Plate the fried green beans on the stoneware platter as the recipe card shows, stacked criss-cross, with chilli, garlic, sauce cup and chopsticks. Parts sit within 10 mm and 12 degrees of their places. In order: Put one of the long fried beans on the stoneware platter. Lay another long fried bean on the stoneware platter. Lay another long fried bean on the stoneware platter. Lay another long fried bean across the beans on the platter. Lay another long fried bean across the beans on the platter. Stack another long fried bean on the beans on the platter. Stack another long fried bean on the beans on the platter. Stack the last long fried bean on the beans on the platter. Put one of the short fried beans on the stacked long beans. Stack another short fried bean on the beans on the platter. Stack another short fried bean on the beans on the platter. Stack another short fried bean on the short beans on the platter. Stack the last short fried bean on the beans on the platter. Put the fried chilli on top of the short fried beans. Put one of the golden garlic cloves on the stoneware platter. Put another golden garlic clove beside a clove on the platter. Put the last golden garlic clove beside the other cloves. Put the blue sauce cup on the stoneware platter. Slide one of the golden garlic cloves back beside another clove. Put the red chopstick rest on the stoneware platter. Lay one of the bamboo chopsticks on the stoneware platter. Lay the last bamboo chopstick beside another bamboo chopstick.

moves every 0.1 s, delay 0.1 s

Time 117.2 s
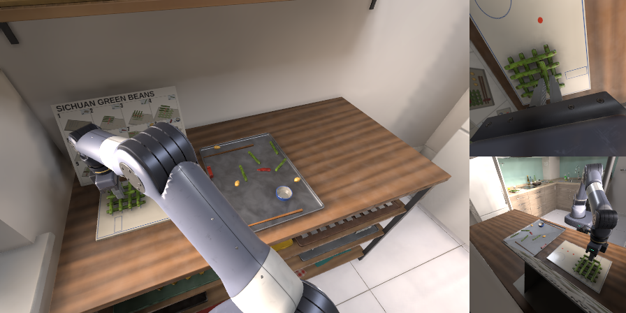C544 R408650365499600500531500405010e470562316

R502507500500499499500
R503514500
R502516500
R502513500
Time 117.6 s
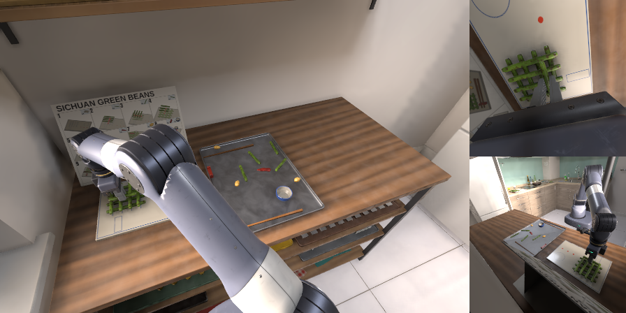C544 R408654365500600500532500405010e470564316

R502509500
R501505499
R501502499
hold
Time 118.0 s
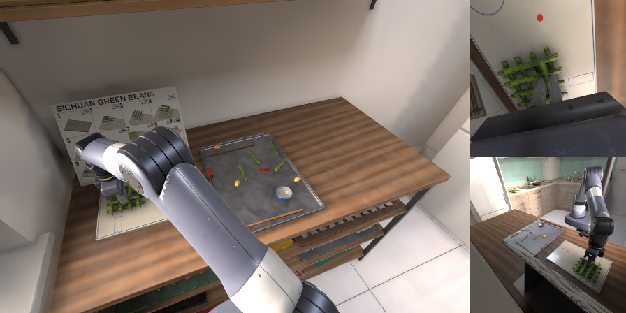C544 R408658365500600500532500405010e469565317

hold
R501499500500500500507
hold
hold
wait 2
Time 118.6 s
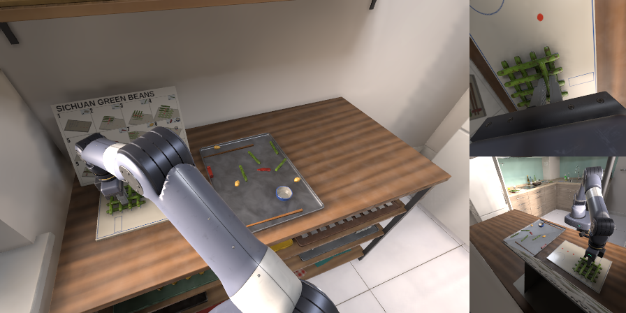C544 R408658365501600500532500405012e468566317

hold
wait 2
R501488499
R504477500500500500506
R519479505500498500500
